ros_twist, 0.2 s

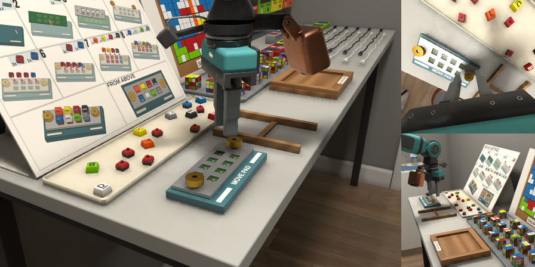R 456 457 64, 0 0 -100, 94 -34 0, 33. Camera 20 819 293, 74 -54 -40, -59 -81 -1

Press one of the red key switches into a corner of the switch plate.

twist: {linear: {x: 0.097, y: 0.219, z: -0.006}, angular: {x: 0.00, y: 0.00, z: 1.22}}
gripper: {position: 0.010}
